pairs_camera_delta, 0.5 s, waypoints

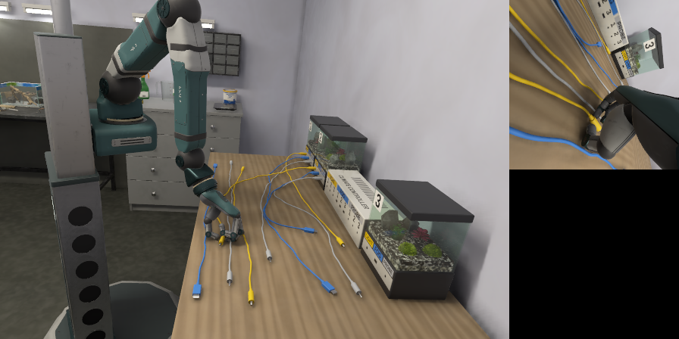R -86 192 870, -15 99 -3, 98 14 -16, 6, tips 17 31 106, 18 61 107, 7 43 74. Base. Camera 491, 8 -93 -35

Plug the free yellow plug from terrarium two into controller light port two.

position x=+0 y=+1 z=+1 rotation rx=+0.0 ry=-0.1 rz=+0.2 grip=-5 thumb thumb_x=+0 thumb_y=+4 thumb_z=+0 index index_x=+0 index_y=-2 index_z=+1 middle middle_x=+0 middle_y=+0 middle_z=+0 | base forward=+0 left=+0 turn_left=+0.0
